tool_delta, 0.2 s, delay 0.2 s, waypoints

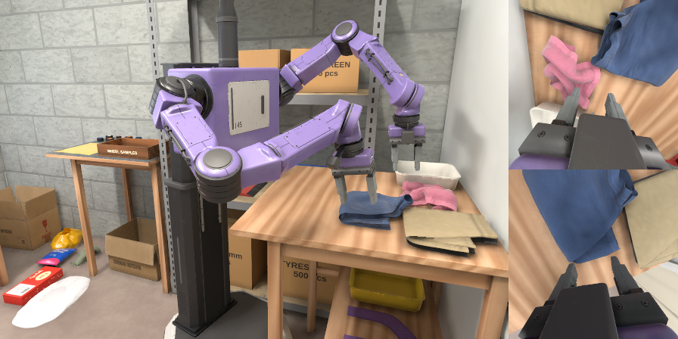R 260 315 826, 23 97 3, 84 -18 -50, 64. L 448 280 995, 10 99 2, -95 9 29, 49. Base. Camera 393, 0 28 96, 100 1 0

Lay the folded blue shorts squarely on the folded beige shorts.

R520475508506503489498 L536585510502513506505 B500500500
